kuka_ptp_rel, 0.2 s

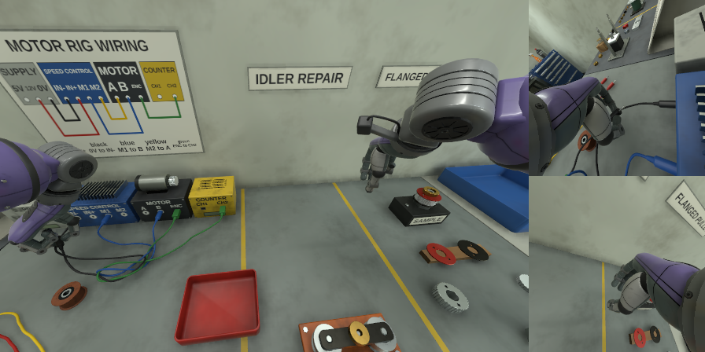R joints 152 75 -110 130 -113 90 -97, 456 -308 193, 0 0 -100, 87 -50 0, 26, tips 15 26 124, 23 67 125, 6 67 125, -10 40 66. L joints 129 48 -120 75 84 -103 149, 515 419 55, -1 0 -100, 56 -83 0, 1, tips 18 -35 106, 19 -56 107, 6 -45 63, -10 -43 56. Torso joints 399. Base. Camera 183 -16 444, 79 -15 -59, -18 -98 0

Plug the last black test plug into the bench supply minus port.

R: PTP_REL {A1 0.00, A2 -0.04, A3 0.01, A4 0.02, A5 0.01, A6 0.03, A7 0.06}
R: GRIP(26.2)
L: PTP_REL {A1 0.40, A2 0.66, A3 -0.13, A4 -0.50, A5 -0.43, A6 0.53, A7 -1.43}
L: GRIP(0.0)
